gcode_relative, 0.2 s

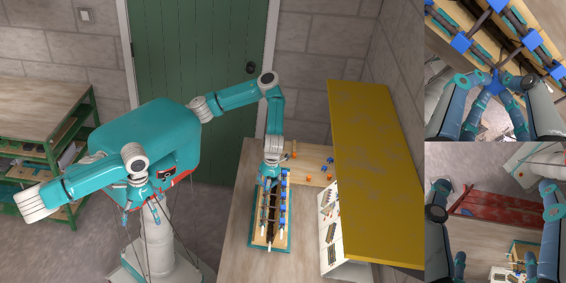R 323 -266 369, 0 1 -100, 0 100 1, 126, tips 0 -73 123, 72 0 123, 0 72 123, -72 0 123. L 443 252 188, -1 0 -100, 84 54 -1, 17, tips 0 15 124, 15 0 123, 0 -15 124, -15 0 123. Base. Camera 1027 -716 1287, -53 58 -62, 73 69 1

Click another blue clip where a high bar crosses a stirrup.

T2 G91 G1 X0.1 Y-1.3 Z-1.5 A0.0 B0.0 C0.0 S1.6
